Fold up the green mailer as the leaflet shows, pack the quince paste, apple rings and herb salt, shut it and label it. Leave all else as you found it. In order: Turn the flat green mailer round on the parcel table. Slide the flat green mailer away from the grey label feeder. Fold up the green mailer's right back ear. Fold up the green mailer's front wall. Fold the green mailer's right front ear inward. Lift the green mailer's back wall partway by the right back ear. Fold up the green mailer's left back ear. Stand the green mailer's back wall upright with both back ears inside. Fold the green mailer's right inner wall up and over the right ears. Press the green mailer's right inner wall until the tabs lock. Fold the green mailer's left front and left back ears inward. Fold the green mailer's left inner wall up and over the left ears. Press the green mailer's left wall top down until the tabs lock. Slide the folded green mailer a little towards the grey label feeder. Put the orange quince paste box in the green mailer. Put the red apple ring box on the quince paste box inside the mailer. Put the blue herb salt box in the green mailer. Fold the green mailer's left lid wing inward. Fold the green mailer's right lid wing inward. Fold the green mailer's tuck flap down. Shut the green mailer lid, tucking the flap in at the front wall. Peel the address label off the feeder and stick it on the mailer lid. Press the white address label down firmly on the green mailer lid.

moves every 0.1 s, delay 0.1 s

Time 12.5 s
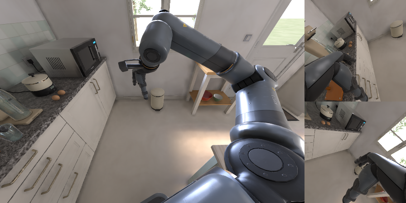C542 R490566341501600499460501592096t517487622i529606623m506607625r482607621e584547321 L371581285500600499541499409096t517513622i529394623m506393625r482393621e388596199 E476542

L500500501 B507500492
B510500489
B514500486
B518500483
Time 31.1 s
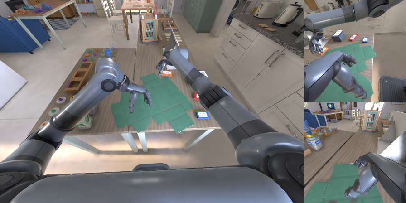C553 R515624413449585486494513599073t517504624i528592625m506596625r483597621e562579308 L491610316504592460417481448085t517503624i528403625m506401624r483401621e405599273 E498553

Rt500493499 L545531475491527493500t500500499i500501500m500502500r500502500
Rm500501500 L545531475491528493500t500497500i500502500
L541528478491525493500t500501500i500500499
L525517486495516496500i500499500m500501500
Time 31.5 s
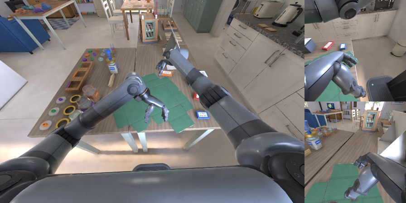C553 R515624413449585486494513599082t517498624i528596625m506596625r483597621e562579308 L508621306495586449403485483081t517501624i528405625m506403624r483403621e415602278 E498553

L508505495i500499500
L499500500500500499500
hold
L499500500
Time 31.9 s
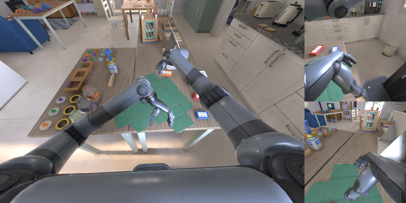C553 R515624413449585486494513599083t517497624i528596625m506596625r483597621e562579308 L512624304493584447401487493083t517503624i528404625m506403624r483403621e422604280 E498553

R500503500501501500500 L500503501
R499518501505503500500 L500517504
R498533501509506500500 L498530506
R497538500510507500500 L498532506
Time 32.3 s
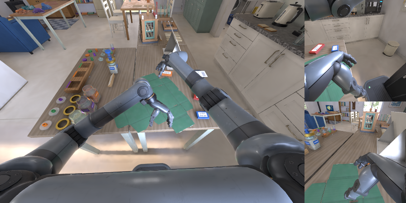C553 R515631414449586494498506600083t517497624i528596625m506597625r483597621e562584305 L512631305493584447401487493083t517503624i528404625m506403624r483403621e421605279 E498553

R497532501509505500500 L499527504
R499522500505503500500 L499520502
R500514500 L500513500
R500511500 L500509500
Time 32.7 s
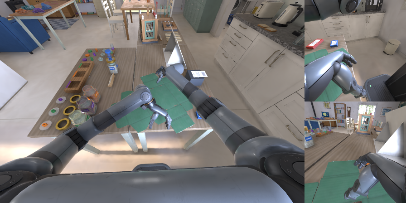C553 R514641414449586503503498600083t517497624i528596625m506597625r483597621e562590302 L511640306493584447401487493083t517503624i528404625m506403624r483403621e422606277 E498553

R500509500 L500508500
R500506500 L500506500
hold
R500500499
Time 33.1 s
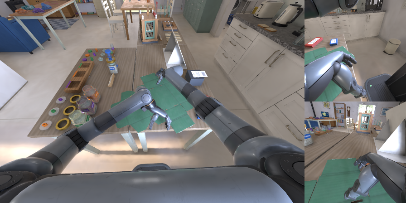C553 R514645414449586503504498600083t517497624i528596625m506597625r483597621e560589302 L511643306493584447401487493083t517503624i528404625m506403624r483403621e422607276 E498553

hold
hold
R500503500 L500502500
R500505500 L500505500
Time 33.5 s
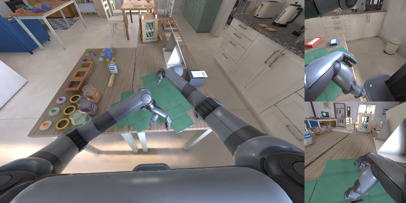C553 R514645414449586503504498600083t517497624i528596625m506597625r483597621e559590302 L511643306493585447401487493083t517503624i528404625m506403624r483403621e422607276 E498553

R500504500 L500504500
hold
L500500500
hold
R500501500
L500503500
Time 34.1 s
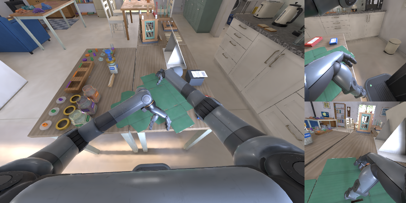C553 R514646414449586504504498600083t517497624i528596625m506597625r483597621e559590302 L511644306493585447401487493083t517503624i528404625m506403624r483403621e422607276 E498553

L500505500
L500504500
hold
hold
R500503500 L500503500
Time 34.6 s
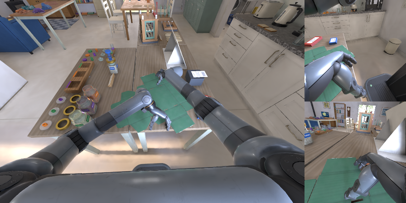C553 R514646415449586504504498600083t517497624i528596625m506597625r483597621e559590302 L511645306493585447401487493083t517503624i528404625m506403624r483404621e422607276 E498553

R500505500 L500505501
hold
Lr500498500
hold
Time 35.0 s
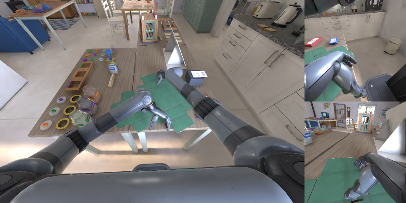C553 R514646415449586505504497600083t517497624i528596625m506597625r483597621e559590303 L512646307494585448401488493083t517503624i528404625m506403624r483405621e422607276 E498553

hold
R500504500 L501503506r500497501
R499503499 L503502512
R498502499 L503502515r500496500
R498501500 L502502513
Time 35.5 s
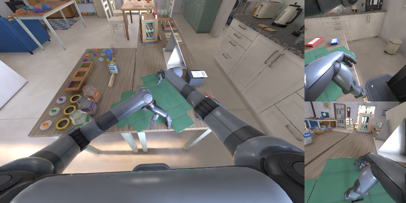C553 R514646415450586504504497600083t517497624i528596625m506597625r483598621e559590303 L513645309494585448401488493083t517503624i528404625m506403624r483405622e424607278 E498553

R498501499499499501500 L498502507r500496500
R498501498499498501500r500499501 L493502501500499501500r500496500
R498501496499497500500r500498501 L489502498500498501500
R498501495498496500500 L486502496499497502500
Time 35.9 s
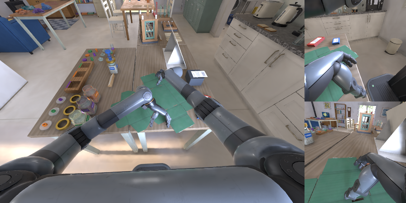C553 R513646414449586503502498600083t517497624i528596625m506597625r483598621e559590302 L511645311494585448401488492083t517503624i528404625m506403624r482398621e423606278 E498553

R498501494498495501500 L481502494499496502500r500503500
R498501493498494501500r500496500 L477502493499495501500r500505500
R498501492498493500500 L476502492499495501500r501506500
R499501491498493500500r500496500 L475502492499496501500
